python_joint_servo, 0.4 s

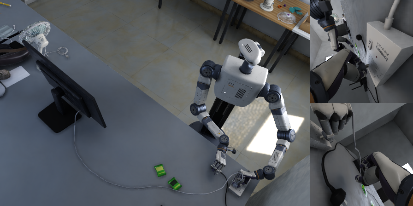R joints 15 -4 -53 85 -62 -52 50, 569 84 83, 70 -19 -68, 70 36 62, 17, tips 15 24 125, 15 69 125, 6 43 75, -10 40 67, -22 39 60. L joints 14 42 -22 84 105 -50 -144, 575 248 55, 80 -27 -54, 32 95 1, 11, tips 17 -31 123, 14 -68 126, 6 -45 63, -10 -43 56, -22 -42 51. Torso joints 714. Base. Camera 1383 -166 1688, -57 -17 -80, -41 91 10
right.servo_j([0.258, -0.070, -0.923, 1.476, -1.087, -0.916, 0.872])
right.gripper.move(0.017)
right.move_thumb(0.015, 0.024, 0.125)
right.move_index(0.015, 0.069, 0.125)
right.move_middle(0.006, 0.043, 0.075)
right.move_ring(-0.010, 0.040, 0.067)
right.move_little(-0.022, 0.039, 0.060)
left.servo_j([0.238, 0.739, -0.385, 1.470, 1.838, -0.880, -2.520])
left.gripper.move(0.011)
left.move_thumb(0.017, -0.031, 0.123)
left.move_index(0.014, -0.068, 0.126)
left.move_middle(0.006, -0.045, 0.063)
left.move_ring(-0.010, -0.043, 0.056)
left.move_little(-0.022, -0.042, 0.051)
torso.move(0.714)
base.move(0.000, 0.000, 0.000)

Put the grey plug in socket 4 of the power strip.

right.servo_j([0.260, -0.071, -0.923, 1.473, -1.086, -0.915, 0.873])
right.move_middle(0.006, 0.043, 0.074)
right.move_little(-0.021, 0.039, 0.060)
left.servo_j([0.224, 0.703, -0.352, 1.399, 1.905, -0.924, -2.595])
left.gripper.move(0.000)
left.move_thumb(0.021, -0.071, 0.102)
left.move_index(0.026, -0.016, 0.097)
